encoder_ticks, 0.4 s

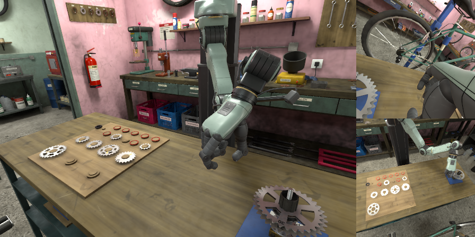R joints -24 43 88 -35 -108 47, 729 171 156, 3 1 -100, 75 -66 2, 31, tips 21 22 130, 21 91 132, 8 52 90, -13 48 80. Torso joints 565. Base. Camera 1150 226 450, -86 -36 -37, -37 93 -5
1778,2535,3053,1646,818,2588,31,21,22,130,21,91,132,8,52,90,-13,48,80,565,0,0,2048

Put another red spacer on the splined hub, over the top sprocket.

1887,2429,3232,1705,814,2442,31,21,21,130,21,91,132,8,52,90,-13,48,80,565,0,0,2048
